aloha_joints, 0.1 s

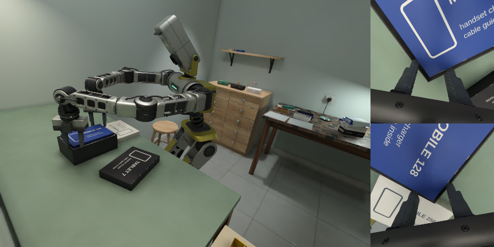R joints 92 4 -91 62 92 -92 -18, 515 9 93, -2 -1 -100, 97 -25 -1, 47. L joints 88 18 -81 45 83 -94 -78, 605 185 91, 0 -1 -100, -97 25 0, 44. Torso joints 335. Base. Camera 474 932 526, -40 -82 -41, -91 39 11
[1.528, 0.318, -1.409, 0.789, 1.443, -1.645, -1.362, 0.40, 1.604, 0.066, -1.582, 1.076, 1.610, -1.599, -0.310, 0.42, 0.335, 0.000, 0.000, 0.000]

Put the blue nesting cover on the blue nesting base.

[1.526, 0.318, -1.405, 0.794, 1.451, -1.647, -1.363, 0.58, 1.603, 0.063, -1.580, 1.070, 1.609, -1.595, -0.308, 0.55, 0.335, 0.000, 0.000, 0.000]
